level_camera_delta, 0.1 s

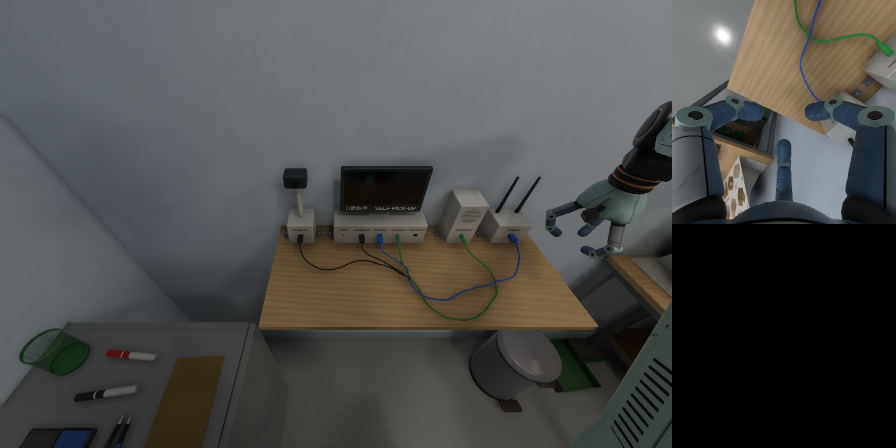R 533 413 374, 0 100 -1, 0 1 100, 51, tips 0 -33 133, 29 17 134, -29 17 134. Base. Head 0 44. Camera 591, 0 70 72, 100 0 0

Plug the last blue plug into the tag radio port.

done
